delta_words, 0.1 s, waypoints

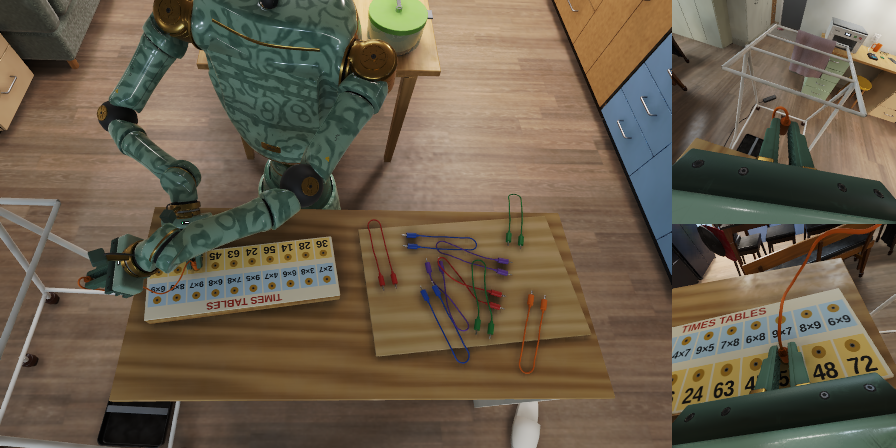R -312 911 353, 11 60 -79, -99 -1 -15, 13. L -458 769 260, -86 50 -13, -15 1 99, 13. Base. Camera 1849, 4 89 46, 100 -4 0

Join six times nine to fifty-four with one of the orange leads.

R down 16 tipaway 2 close 13 L left 1 down 1 near 2 tipaway 0 close 13 B500500501
